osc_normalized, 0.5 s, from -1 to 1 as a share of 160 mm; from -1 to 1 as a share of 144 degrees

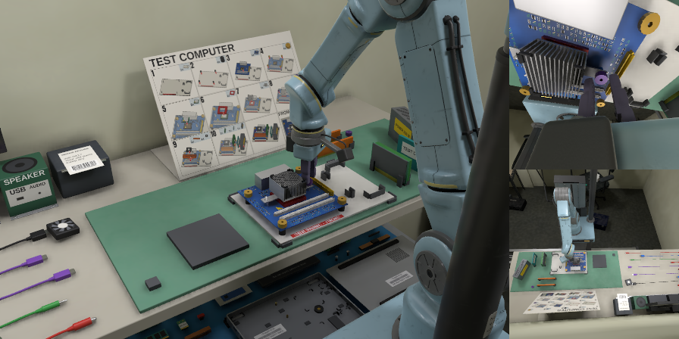R 457 -20 72, 0 0 -100, 45 -89 0, 21. Base. Camera -257 564 625, 73 -46 -50, -55 -84 -2

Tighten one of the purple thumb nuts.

[-0.035, -0.055, -0.042, -0.001, 0.001, 0.419, 0.42, 0.000, 0.000, 0.000]
